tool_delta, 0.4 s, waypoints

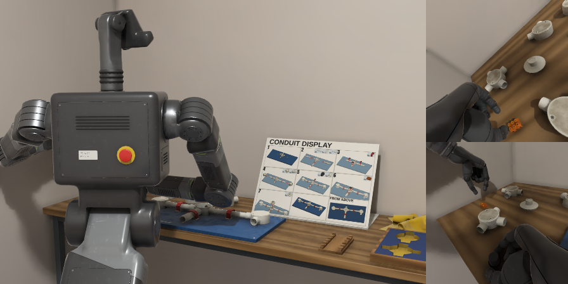R -395 526 1824, -69 72 1, 2 0 100, 14, tips 16 26 124, 16 67 125, 6 43 74, -10 40 66, -21 39 59. L -514 463 2038, -1 100 1, -58 0 -82, 13, tips 15 -27 125, 15 -66 125, 6 -44 74, -10 -40 66, -22 -39 60. Base. Camera 540, 0 15 99, 100 1 0

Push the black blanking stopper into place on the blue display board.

R500500500500500500486t500506499i500493499m500500499r500500499l500500500 L500500500500500500501t500500500i500501500m500500500r500501500l500500500 B500500500
